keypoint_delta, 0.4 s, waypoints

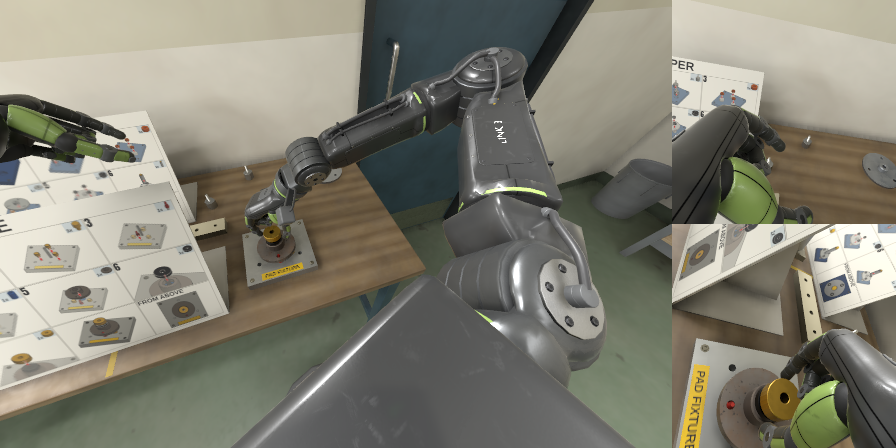R -150 425 317, 1 100 0, -99 1 11, 30, tips 15 16 124, 15 78 125, 6 43 73, -10 40 65, -21 39 57. L -325 185 304, 57 68 46, 63 0 -78, 40, tips 15 -9 124, 15 -85 125, 6 -43 74, -10 -40 66, -22 -39 59. Base. Head -39 51. Camera 1420, 0 78 63, 100 0 0

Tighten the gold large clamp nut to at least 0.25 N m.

R501500502499500526497500474t499500500i500500500m500500500r500500501l500500501 L500500500t500499500m500499499r500500500l501500499 B500500500 E501500
